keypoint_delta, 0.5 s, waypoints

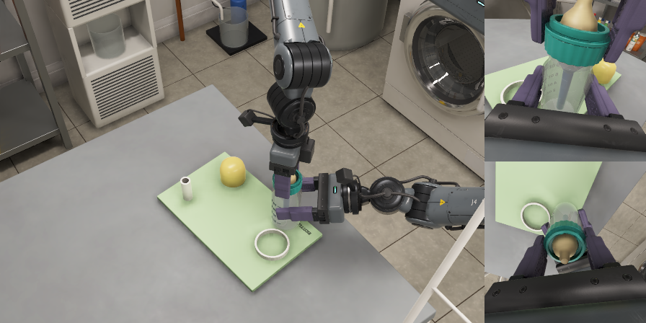R 65 943 782, 0 100 0, 31 0 95, 57. L 60 1009 783, -98 17 11, 11 1 99, 62. Camera 1891, -2 75 66, 100 3 0

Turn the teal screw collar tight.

R500501499460501562544501441 L500500500498499490501500510
